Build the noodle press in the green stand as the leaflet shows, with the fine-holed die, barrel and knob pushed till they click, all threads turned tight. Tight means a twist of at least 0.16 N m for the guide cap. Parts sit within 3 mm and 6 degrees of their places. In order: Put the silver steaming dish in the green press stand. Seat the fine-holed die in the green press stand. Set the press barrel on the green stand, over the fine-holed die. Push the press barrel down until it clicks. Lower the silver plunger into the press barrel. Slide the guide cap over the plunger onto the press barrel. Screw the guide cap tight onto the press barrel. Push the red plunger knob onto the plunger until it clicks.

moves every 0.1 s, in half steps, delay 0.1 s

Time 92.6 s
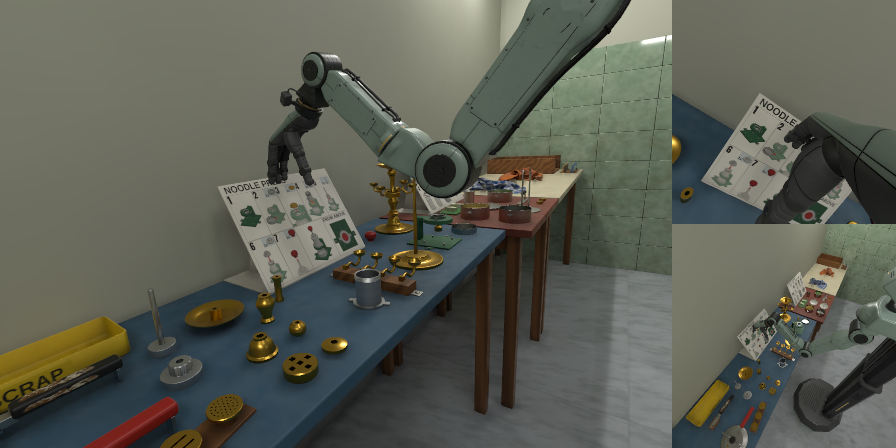C514 R470521469500600500428500569115t519487648i527625649m505626650r484626645e551517412

hold
Rm500498500
Ri497500500m500477498r500488501
Ri495500500m501448482r500451492
Ri493500499m502435455r502430465
Rm502453449r503439438
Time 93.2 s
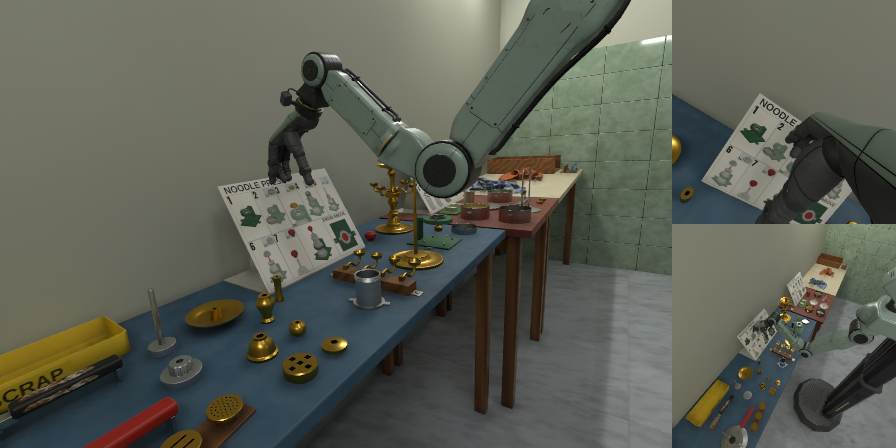C514 R470521469500600500428500569092t519487648i522623649m506573631r483577636e551517412

Rm502479463r504471444
Rm501495485
Rm501498492
Ri500501500m500500495
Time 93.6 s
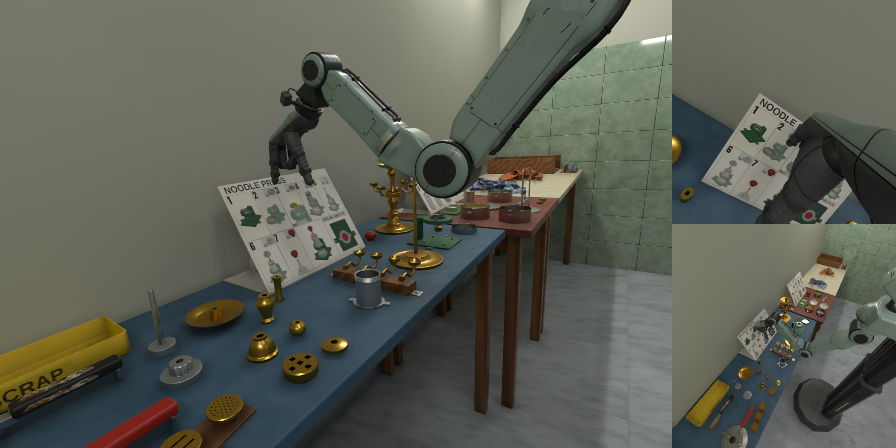C514 R470521469500600500428500569081t520487647i520621650m508552594r487548581e551517412

R512504511499502502500t500503501i500497500m500500496
R532508529496508503500t500505501
R553512549495514504500t500504501
R571516566494520506500t500504501
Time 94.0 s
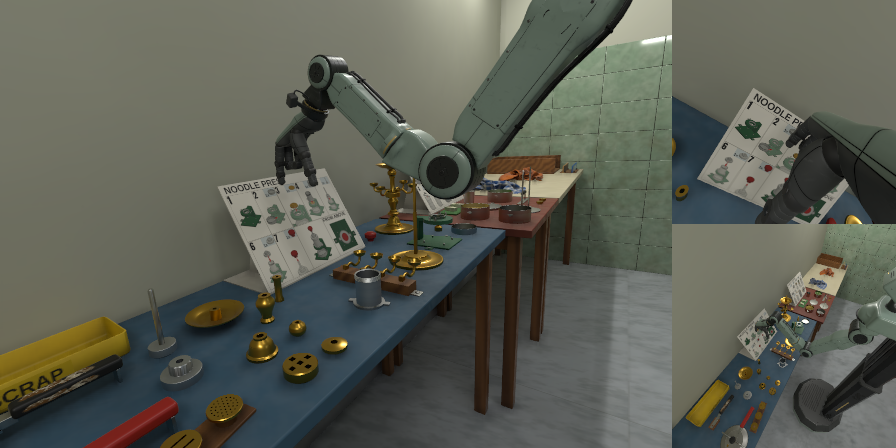C514 R476523475498600498432500573075t520491649i520618650m508552590r487548580e555518414

R581518569493524508500t500503500
R583518565493526508500
R584516564493528510500
R587516561493530510500
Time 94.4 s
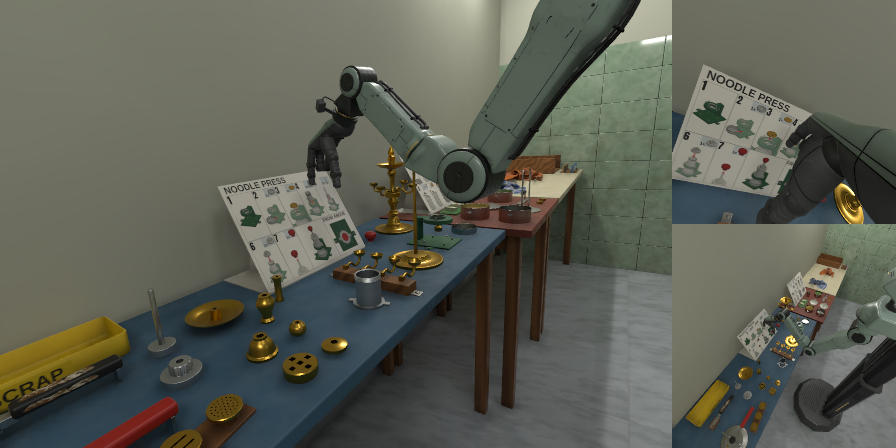C514 R495527489490599494448500585071t520495649i520618650m508552590r487548580e565522418

R591518559494530511500
R591518554494530511500
R593518551494530511500
R594520549496530512500
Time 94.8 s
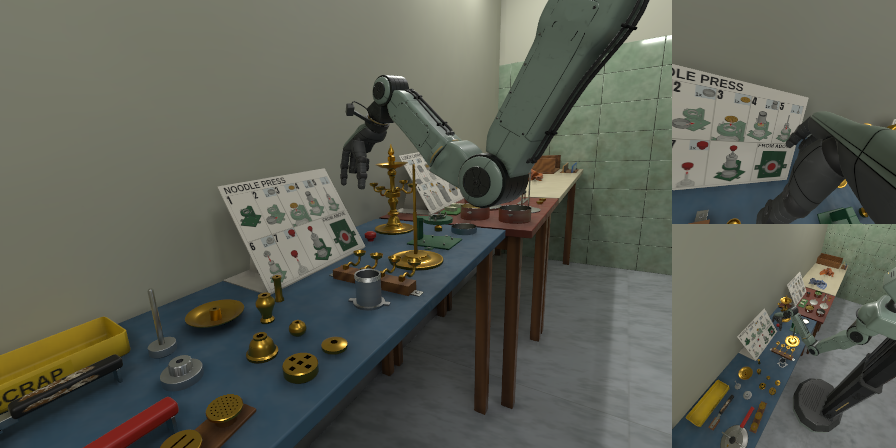C514 R515531501480598492469501595072t520494649i520618650m508552590r487548580e576525418

R595520547498532512500
R596520541498532512500
R597522539498530512500
R598524537500530513500
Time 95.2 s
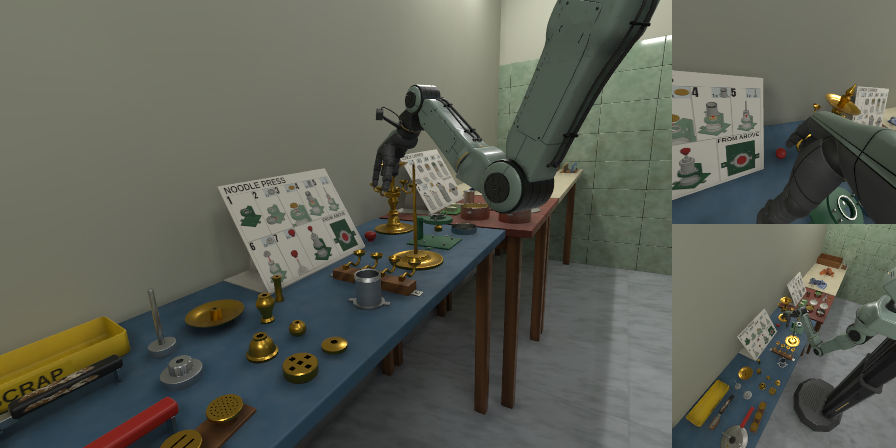C514 R536535511468595496492501600072t520494649i520618650m508552590r487548580e586528415

R597524535500530513500
R598526533501530514500
R598528528503528515500
R599530527503528515500
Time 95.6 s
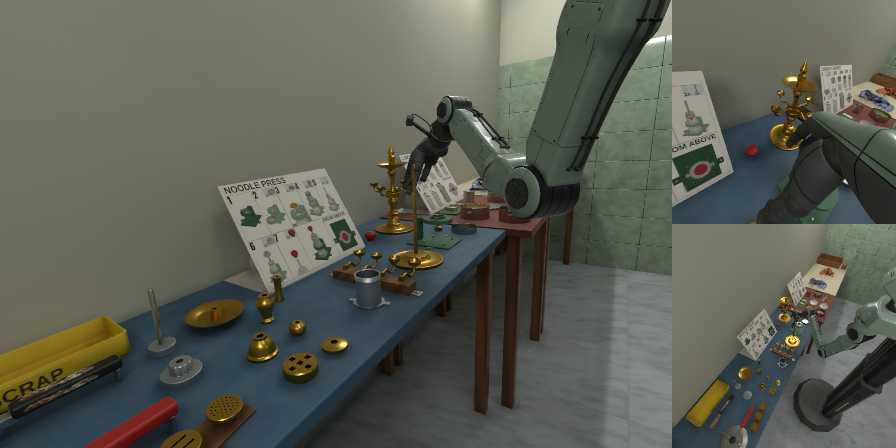C514 R558541518457590505514501599072t520494649i520618650m508552590r487548580e595531410

R598532526503528515500
R596536525504526514500
R596538525506526515500
R597542523508526515500
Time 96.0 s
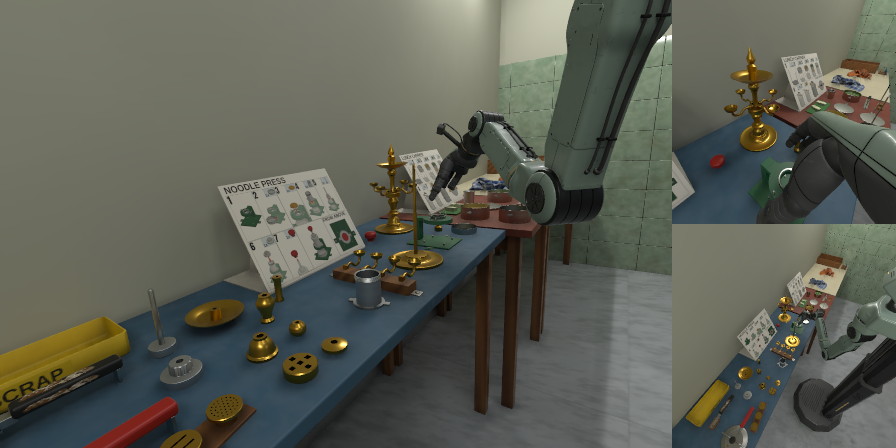C514 R579548525448584517534502594072t520494649i520618650m508552590r487548580e601533405

R595544522508526515500
R592548520508526514500
R589552521510524515500
R586556522510524515500
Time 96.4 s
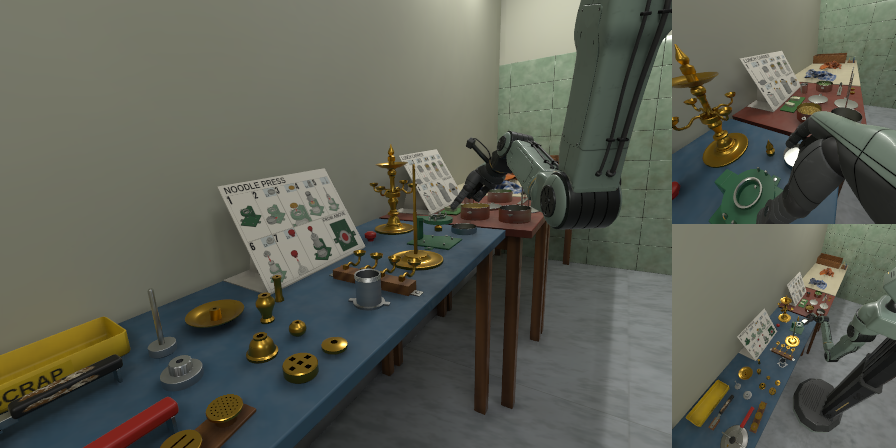C514 R600558530443576532550501586072t520494649i520618650m508552590r487548580e605534400

R582564524511526513500
R576568523513526514500
R564566521512522511500
R545558518510520507500
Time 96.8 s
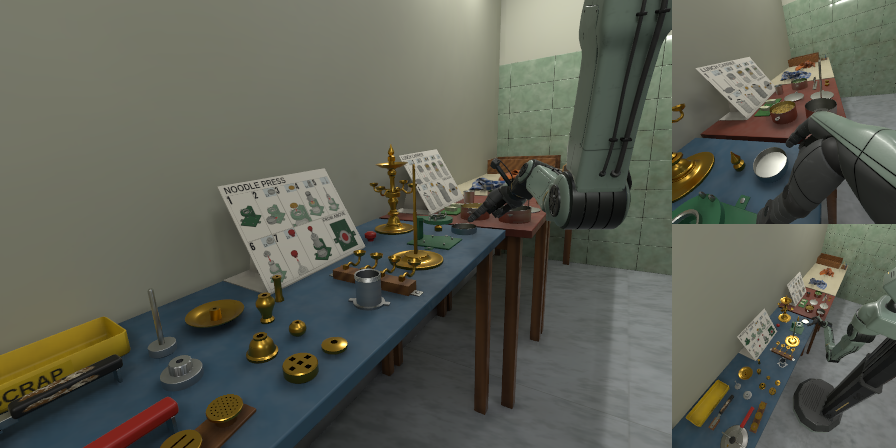C514 R617572535442566548565501576072t520494649i520618650m508552590r487548580e607534400

R526538512506516506500
hold
R499502502
hold
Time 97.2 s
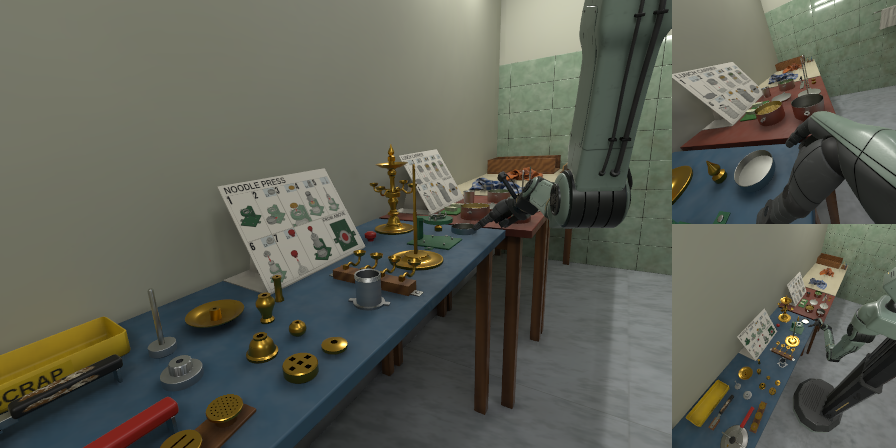C514 R620577537444563554570500572072t520494649i520618650m508552590r487548580e608533401

hold
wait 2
R497498501
hold
hold
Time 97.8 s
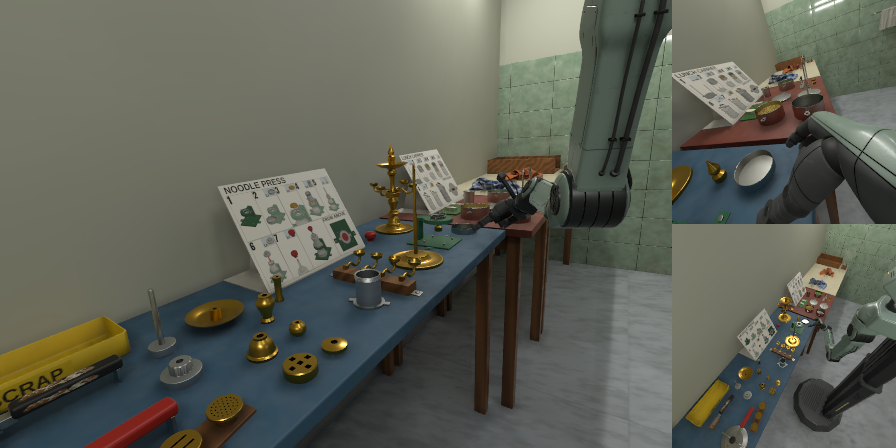C514 R620577537444563554570500572072t520494649i520618650m508552590r487548580e607533401

R499500502t500501500i500499500
R495504513t500504500i500496500
R488510526t500512502i500488502m500500498r500500498
R483514536t500501500i500498500m500500499r500500499
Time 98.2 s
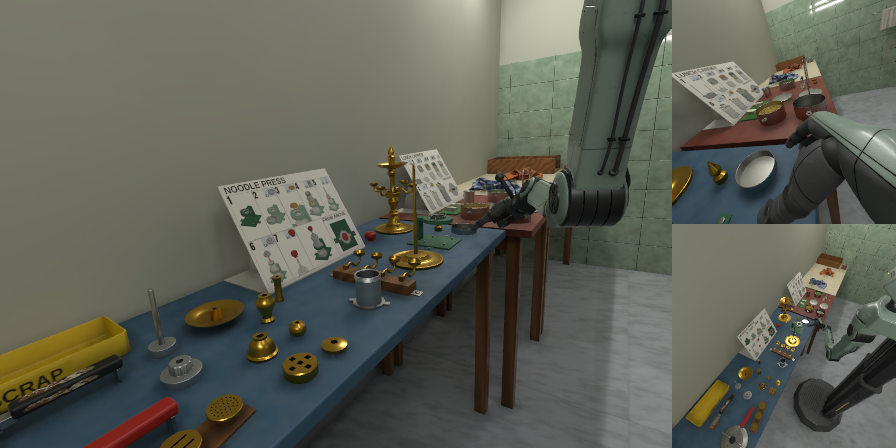C514 R619578540444563554570500572065t520499649i520613650m508552589r487548580e608533404

R481516540t499499500m500500501
R480516537m500500501
R480514532
R479512525
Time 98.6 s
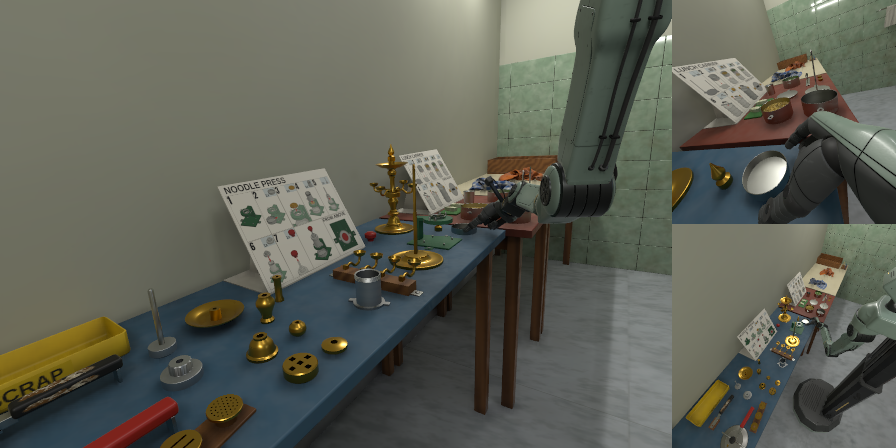C514 R614582548444563554570500572066t519498649i520614650m508552590r487548579e608530412

R480510521
R483508518
R488506514
R494504506
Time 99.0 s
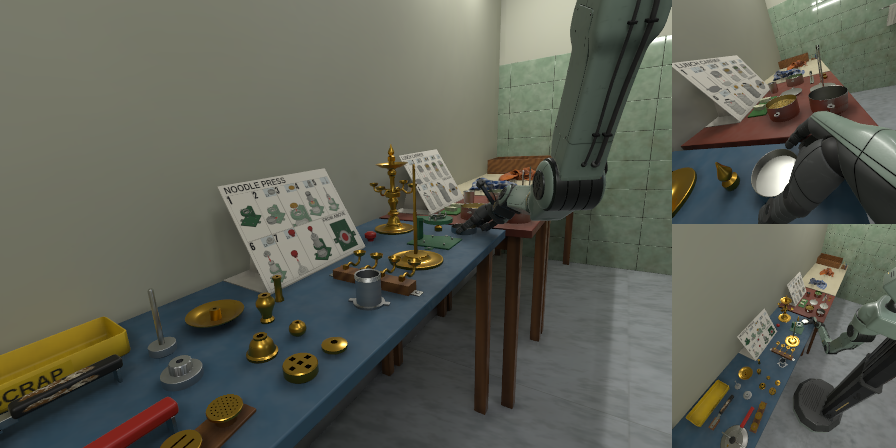C514 R611584553444563554570500572066t519498649i520614650m508552590r487548579e608528416

hold
hold
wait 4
R501500498
hold
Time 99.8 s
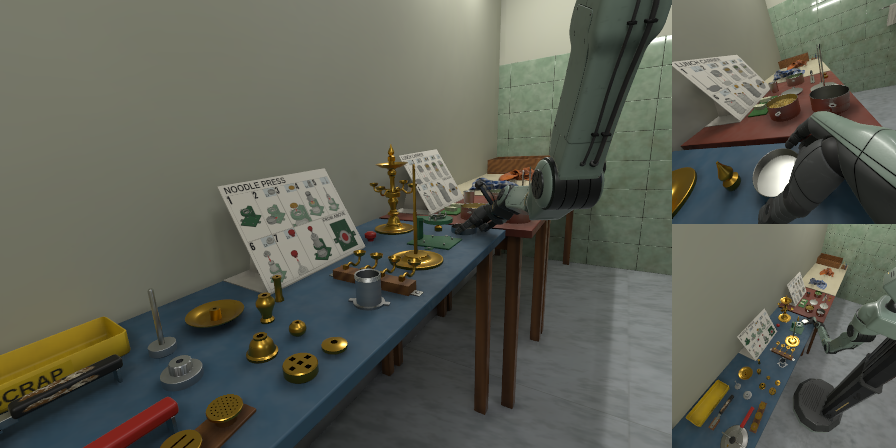C514 R610584553444563554570500572066t519498649i520614650m508552590r487548579e608528416

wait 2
Rt500501500i499496500
Rt500503500i499494500
hold
Rt500503499i500495500
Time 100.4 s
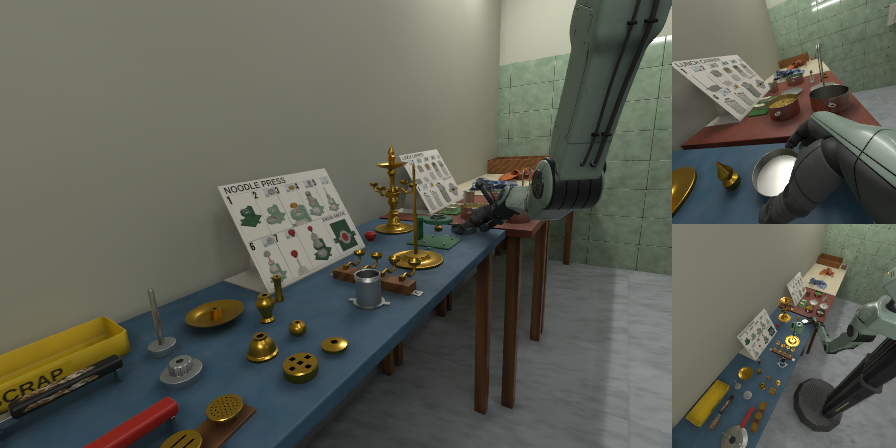C514 R611584552444563554570500572061t519501649i519609650m508552590r487548579e608528416

Rt500502499i500495500
Rt500503500i500495500
Rt500506500i500495500
Rt500502500i500499500
Rt500510500i501491500m500500499r500500499
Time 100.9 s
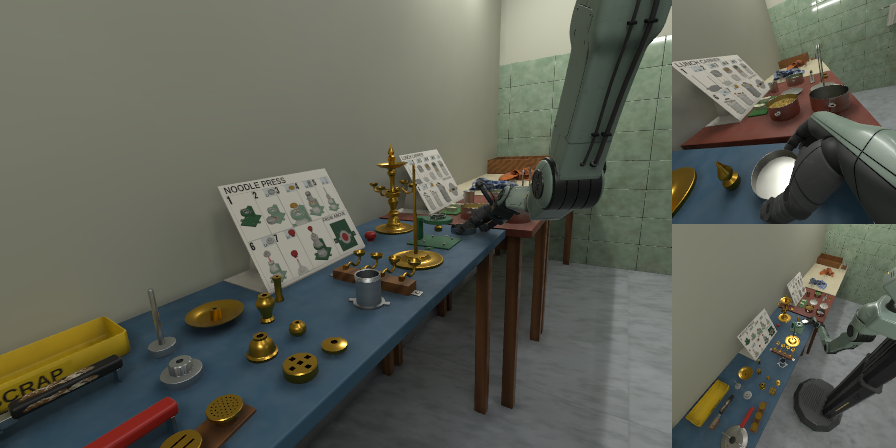C514 R611584552444563554570500572056t519504648i519604650m508552590r487548579e608528416

Rt501519500i502480499m500500496r500500497
Rt502528499i503472498r500500496
Rm500500496
Rt502529498i503472497m500500496r500500497
Rm500500496r500500497
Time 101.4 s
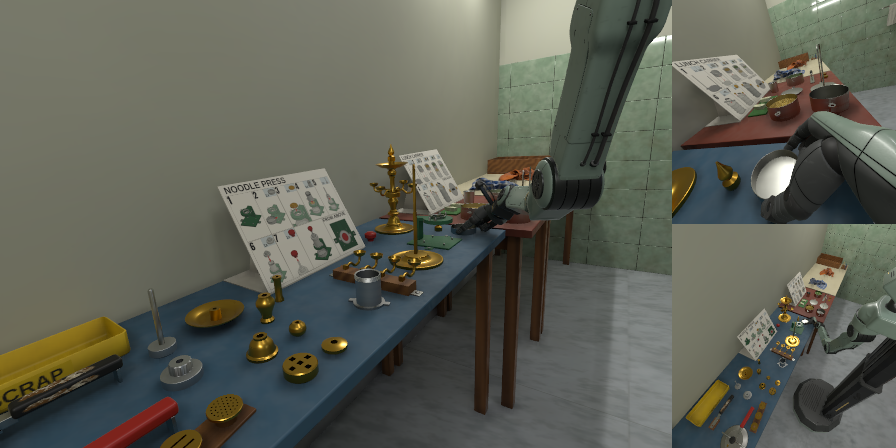C514 R611584552444563554570500572053t520505649i520602650m508553585r487548575e608528416

Rt501529498m500500496r500500497
Rm500500496r500501497
Rm500500496r500501497
R500492500
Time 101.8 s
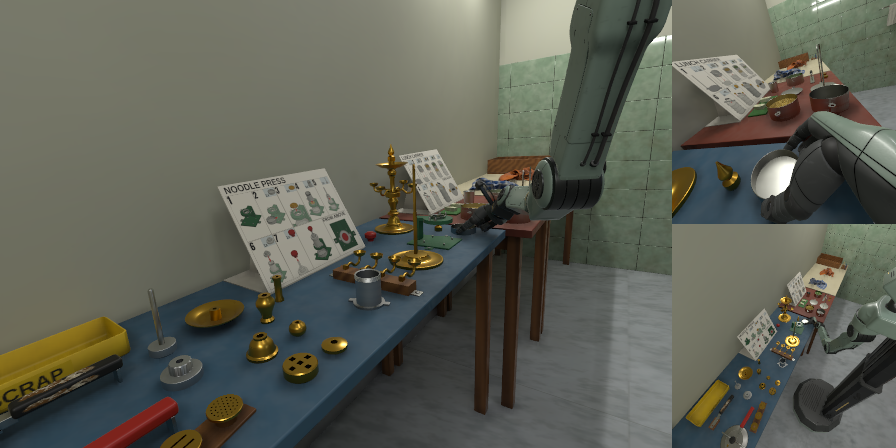C514 R611584552444563554570500572053t519505649i520602650m508553580r487549571e608528416

R500480500t502529498m500501497r500501497
R501470478500496500500
R502466442500490500500
R501468414502484501500r499502499
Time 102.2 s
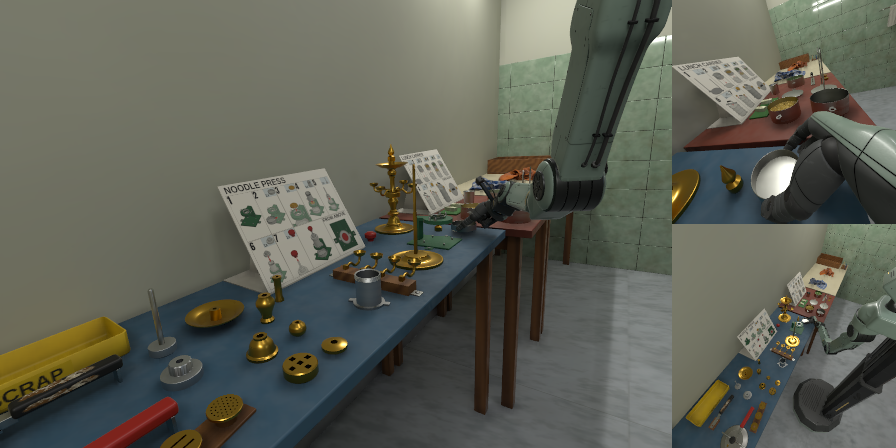C514 R611579549443563553568500573054t519505649i520602650m508554576r487550568e607531409

R501470402502480501500
R498482399500478500500
R490502397499482502500
R484516405501486503500
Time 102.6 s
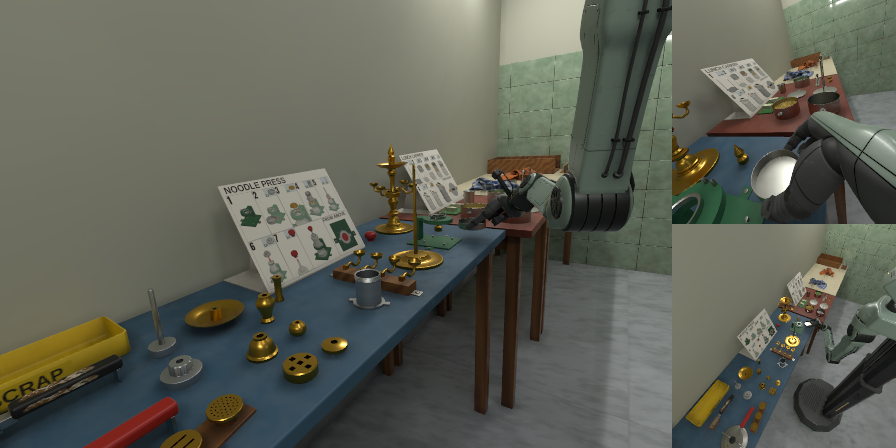C514 R610574527437564545558500582054t519505649i520602650m508554576r486552567e605535391

R478518422
R481514447499496502500
R490508476
R497502496500498500500
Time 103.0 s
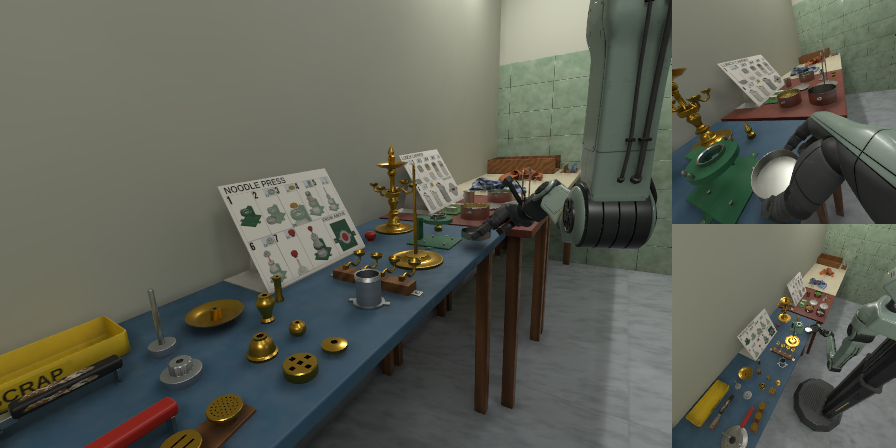C514 R606577512434563542554500584054t519505649i520602650m508554576r486552567e601536380

R500502500
hold
R494500503
R477502513
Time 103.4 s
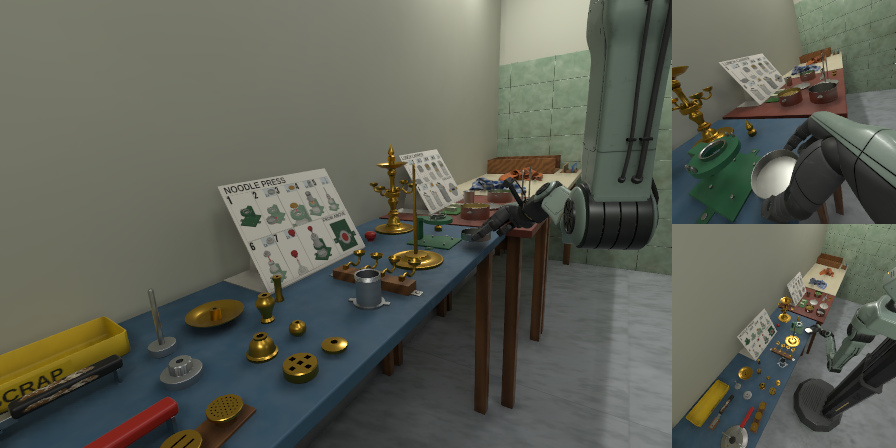C514 R606578512434563541553500585054t519505649i520602650m508554576r486552567e601536381

R462504525
R447504535
R438504539502500501500
R436504538
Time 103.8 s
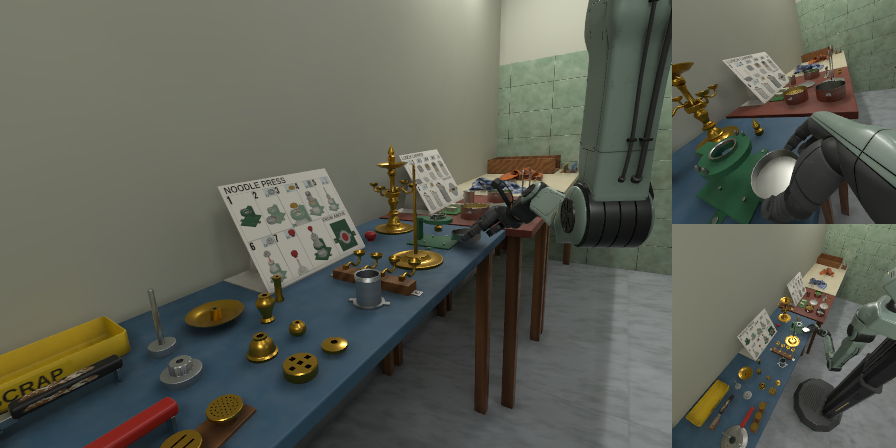C514 R596579518434563541553500585054t519505649i520602650m508554576r486552567e602536385

R441506534
R452504529
R463506521
R473508517t503529498i502473497
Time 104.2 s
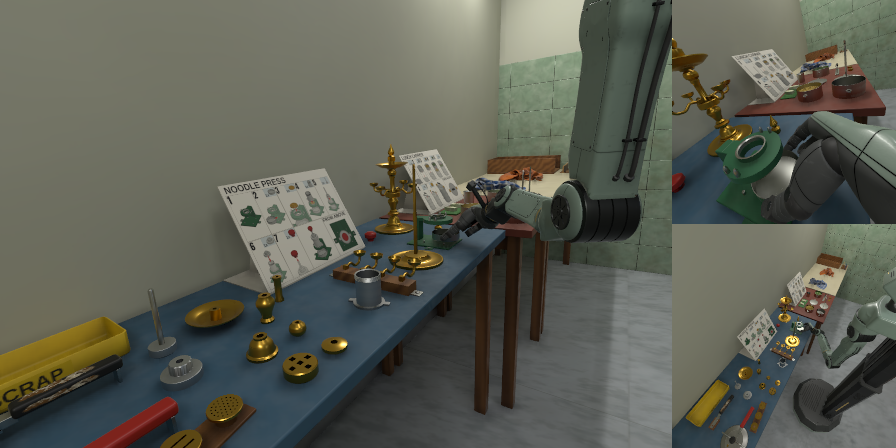C514 R584580526434562542553500585054t519505649i520602650m508554576r486552567e601535390

R481510510
R493512505
R499510502
hold
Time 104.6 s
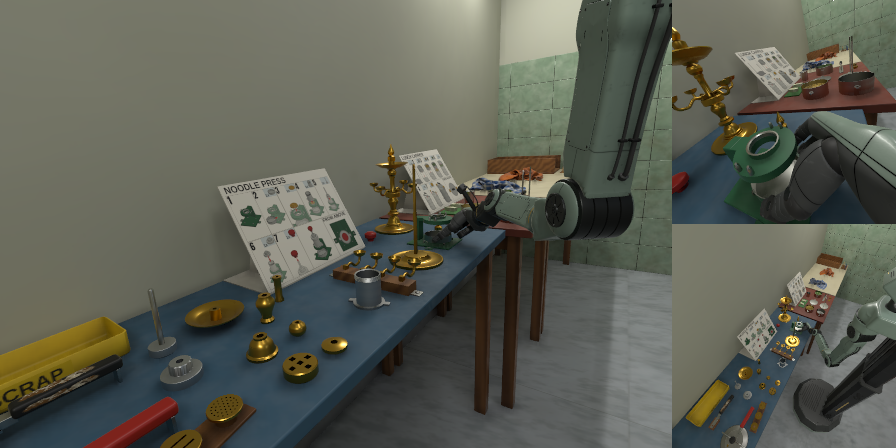C514 R581582528434562542553500585054t520505649i519602650m508554576r486552567e601535392

hold
Rt501525499i502476498
Rt501510500i501490500
Rt500499500i500501500
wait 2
Rt500499500i500501500
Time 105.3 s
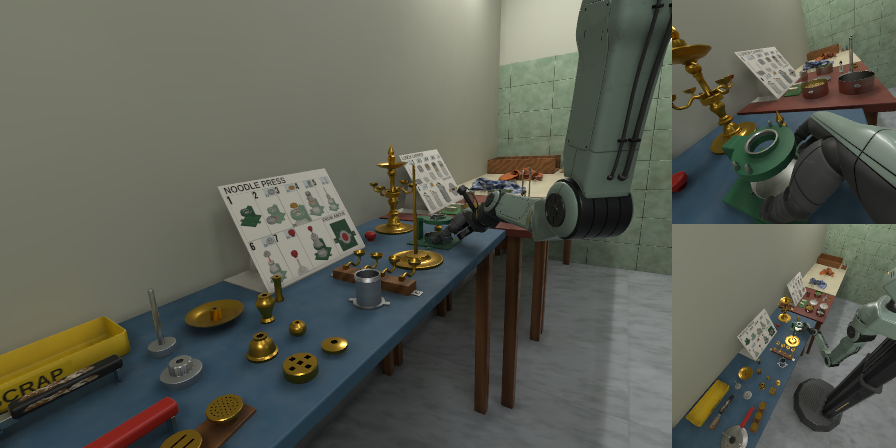C514 R581583528434562542553500585058t520502649i519605650m508554576r486552567e601535392

Rt500498500i500502500
Rt500495500i500507500m500499503r500499502
Rt499494500i500509500m500499507r500499506
Rt499496500i500507500m500498509r500499506
Rt499500500m500499508r500499507
Rm500500506r500499506
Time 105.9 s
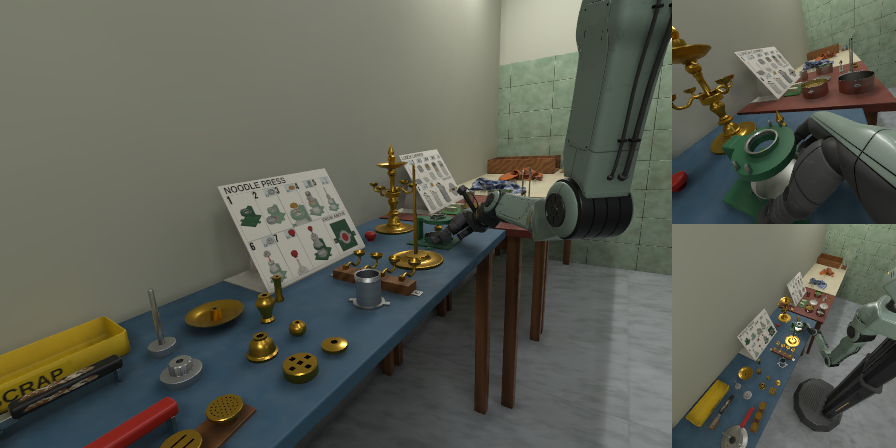C514 R581583528434562542553500585067t520497649i519614650m508551585r486550574e601535392

Rm500501504r501498505
R507496495
R517492489r500499502
R528488481m500500501r500500501
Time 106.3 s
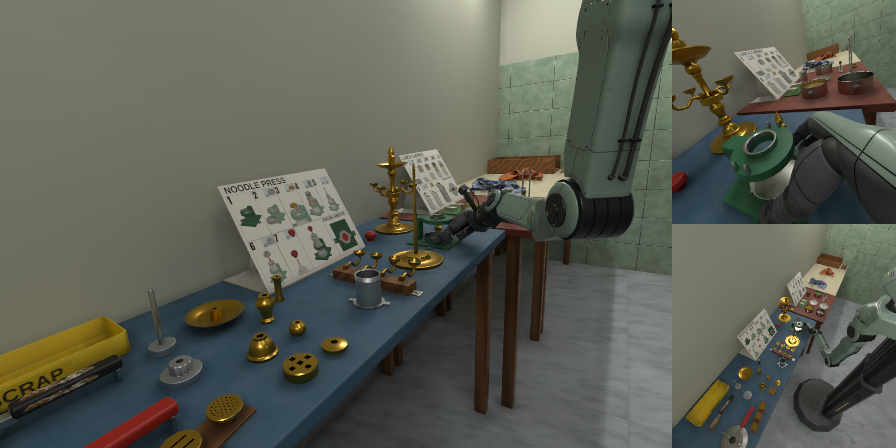C514 R583582527434562542553500585066t519498649i519614650m508552589r487548579e601535391

R538484475
R545478472
R547472473
R541474475
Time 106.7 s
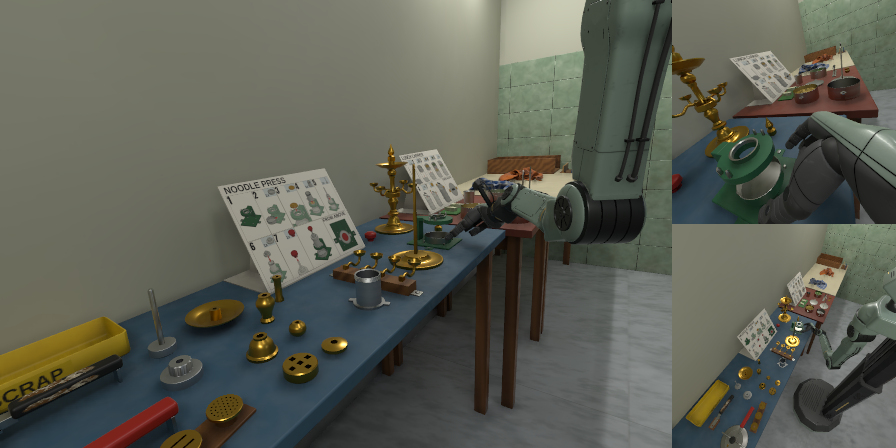C514 R592577521434562542553500585066t519498649i519614650m508552590r487548580e602536385

R533478481
R518488487
R506496497
R500500500
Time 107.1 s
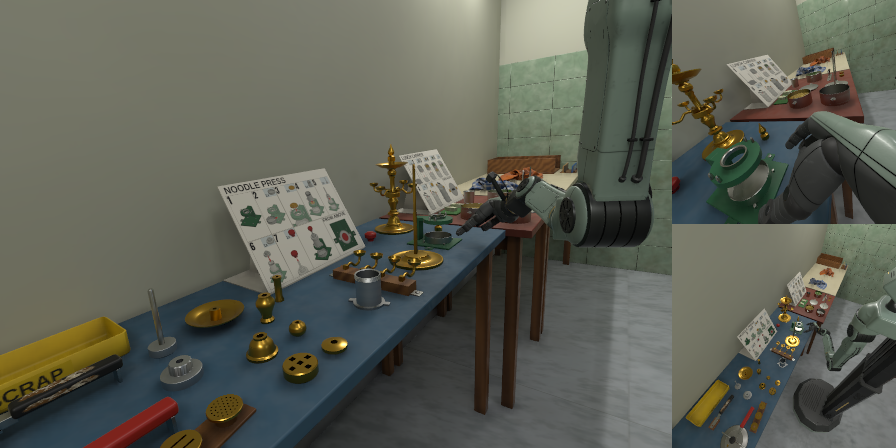C514 R597574518434562542553500585066t519498649i519614650m508552590r487548580e601536383

hold
Rt500502500i500499500
R504488488500492500500t500505500i500495500
R508474473498482499500t500508500i500492500
R497462455498474499500t500510500i500490500
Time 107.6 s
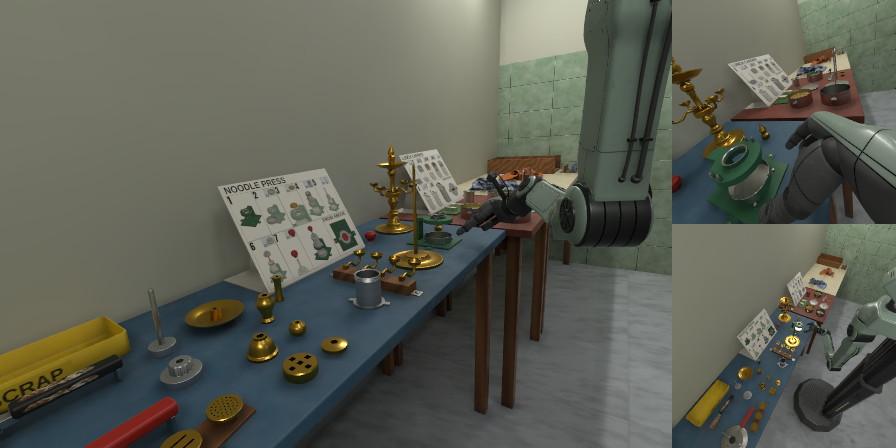C514 R597572516432563539550500587061t520501649i519611650m508552590r487548580e602536382

R477454442499466497500t500511500i500490500
R463452434497462496500t500502500i500498500
R453454431497462496500t500509500i501491500m500500498r500500498
R446456432496462498500t500501500i500498500m500501500r499500500
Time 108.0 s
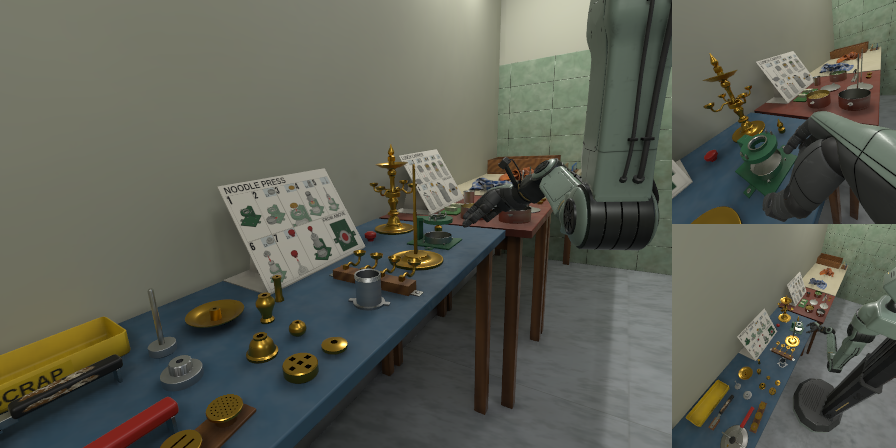C514 R592562502427565520527500596048t520511649i519602650m508552590r487548580e601536379

R440458434496460498500t499500500i500499500m500500501r500500501
R437460432497460496500t500501500i499500500m500500501r500500501
R434464432499462497500t500501500i500499500
R433466431498462499500
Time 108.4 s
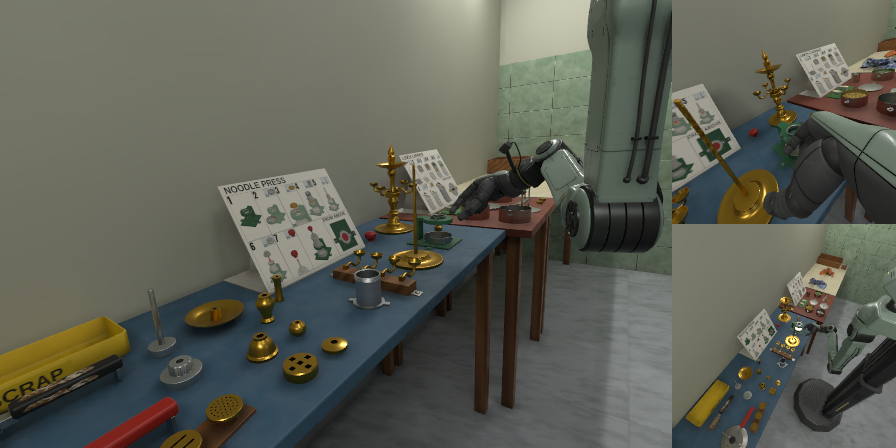C514 R578553486426568499499501600043t519513649i519599650m508553590r487548580e600536376

R432468433497460496500t500501500
R427470433499460497500
R425472432499462497500
R424476431499462497500
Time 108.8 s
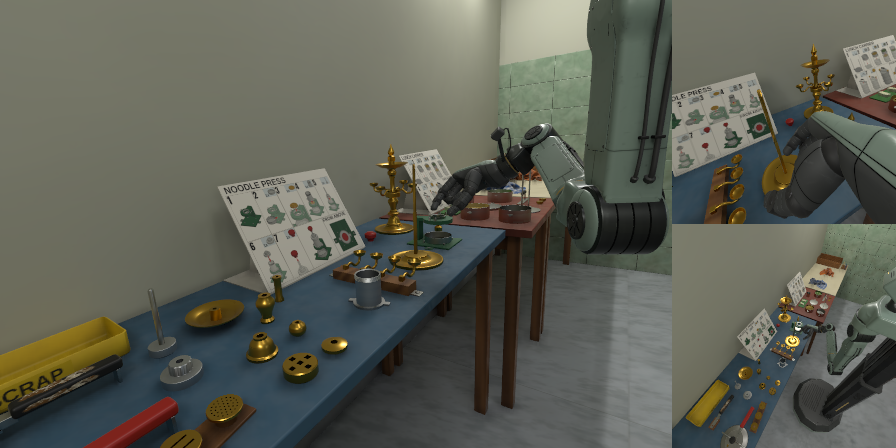C514 R563547471432570478471502596042t519514649i520598650m508553590r487548580e600536375

R422478430499462497500
R420482429499462497500
R418486428501462498500
R417490430500464500500
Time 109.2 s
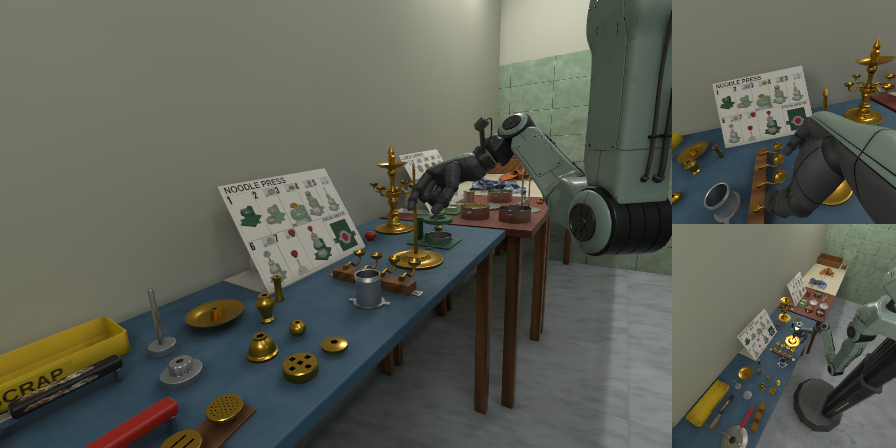C514 R546542454443572460445503584042t519515649i520598650m508553590r487548580e600536374

R417494430500466500500
R418500428501468498500
R418504428501470498500
R418508428500472500500
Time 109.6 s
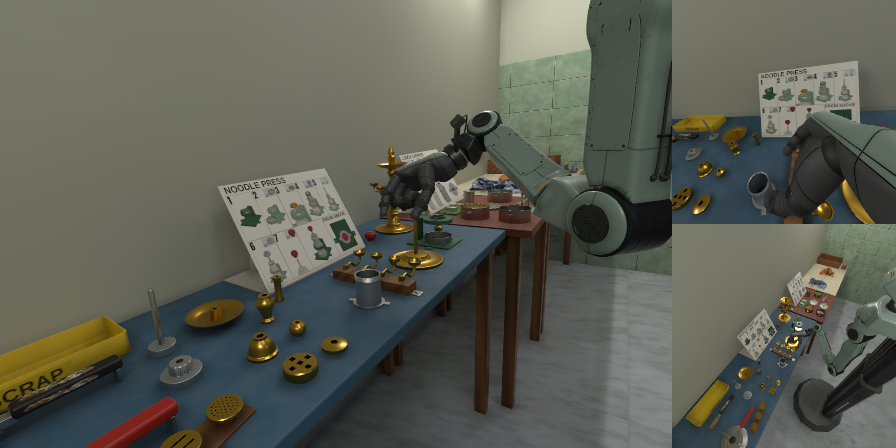C514 R529542438457573448426504567042t519515649i520598650m508553590r487548580e601536375

R417512427500474500500
R419518427502478501500
R422522426502480501500
R425526425502484501500
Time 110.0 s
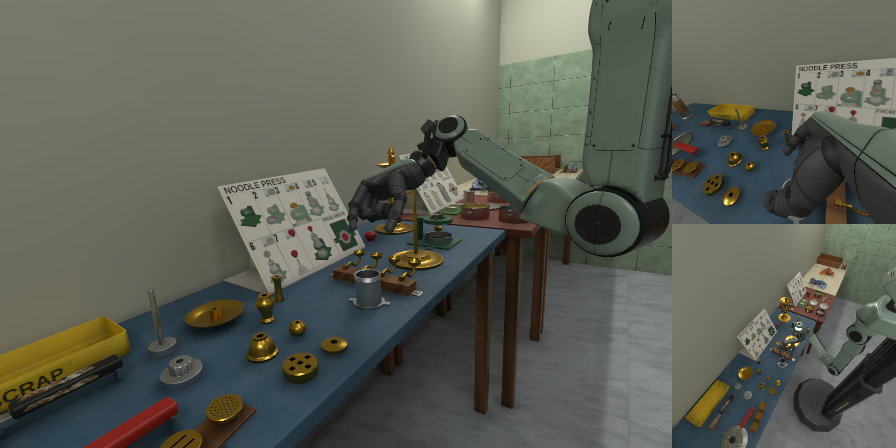C514 R511545422468574441414504552042t519515649i520598650m508553590r487548580e601536377

R426530426501488503500
R430534423501490503500
R433536423501494503500
R435538419501498503500
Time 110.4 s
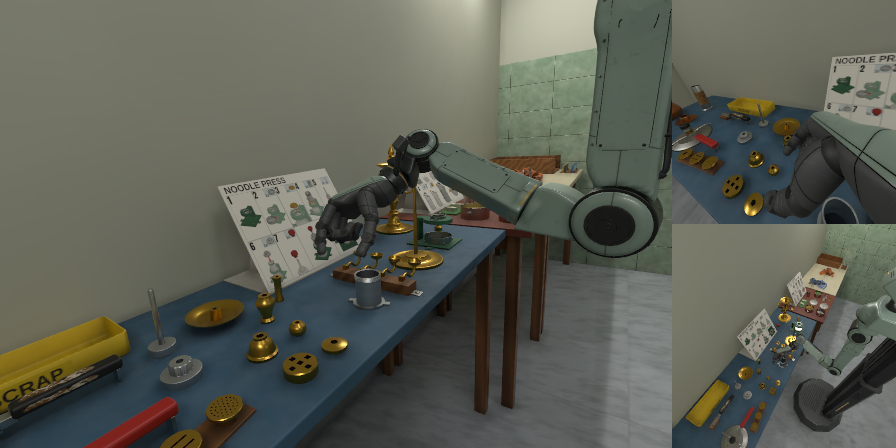C514 R496552406474575439410503543041t519515649i520598650m508553590r487548580e602536377

R437538418
R440538417
R444538415500504504500
R447538412500506504500
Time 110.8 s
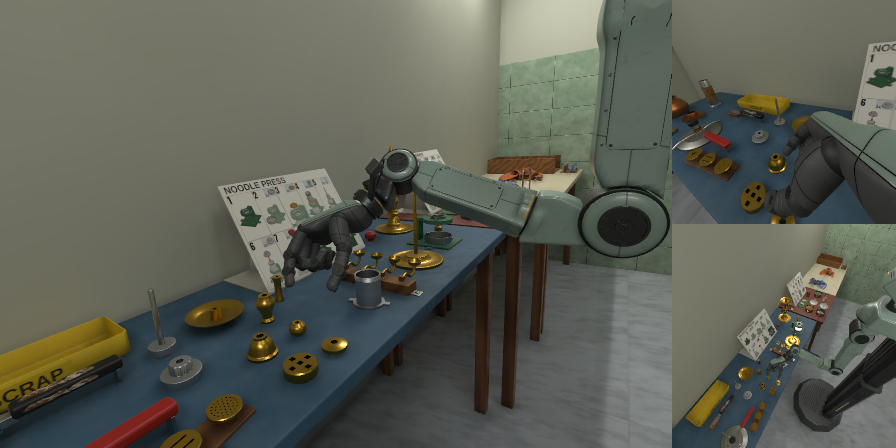C514 R482560388474575439409502542041t519515649i520598650m508553590r487548580e602536377

R448536411500506504500
R449534409
R454532409499504502500
R461526417499502502500
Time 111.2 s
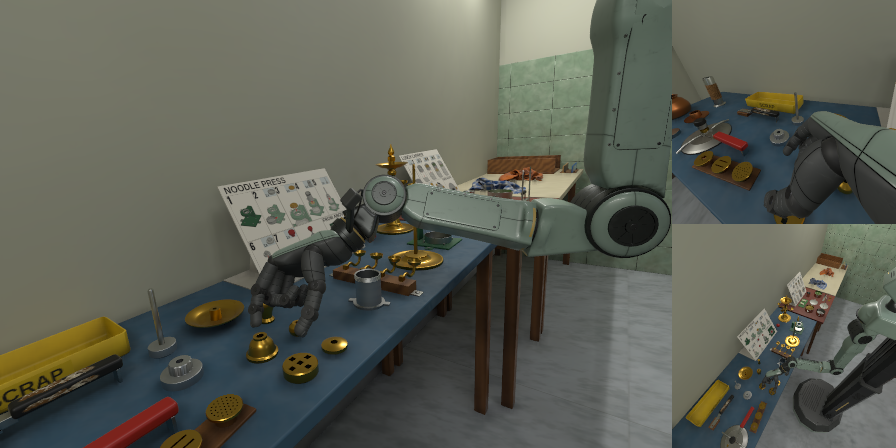C514 R470568368471575440410501544041t519515649i520598650m508553590r487548580e600536378

R470520434499498502500
R483512461
R494504485
hold
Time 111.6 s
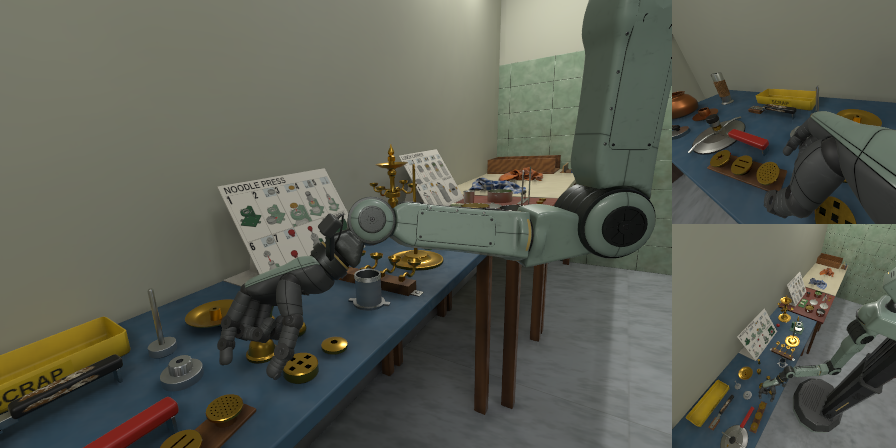C514 R465572357471574440410500544041t519515649i520598650m508553590r487548580e596536378

hold
R491510495t500501500i500499500
R481522490
R474530486t500508500i500493500m500500498r500500499
